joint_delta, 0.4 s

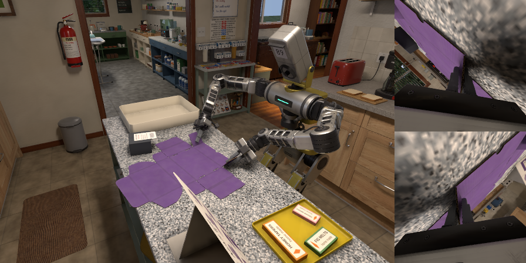R joints 89 67 -108 114 -121 22 -111, 516 -194 866, 63 49 -60, -14 84 53, 9. L joints 96 36 -118 126 -159 64 -40, 472 63 865, 76 -25 -60, -14 84 -53, 9. Torso joints 331. Base. Camera 1037 826 1529, -41 -78 -47, -89 46 -1

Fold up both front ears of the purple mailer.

R501500499500504497497491 L500502500501498498500491 B500500500
